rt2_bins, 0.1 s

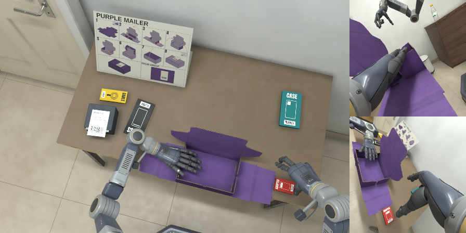R 489 -272 1053, 9 9 -99, 74 66 13, 96, tips 15 -12 123, 24 104 125, 7 107 125, -10 40 67, -21 39 59. L 472 109 790, -17 -51 -84, 3 85 -52, 30, tips 56 -104 74, 27 -144 97, 4 -153 102, -18 -145 98, -40 -124 83. Base. Camera 212 51 2279, 30 9 -95, 26 -97 -1

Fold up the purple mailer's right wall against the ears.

0 120 122 113 131 125 136 0 128 128 128 128 128 128 128 128 128 128 128 128 128 128 128 128 128 128 128 128 128 167 128 128 128 128 128 128 128 128 128 128 128 128 128 128 129 128 128 128
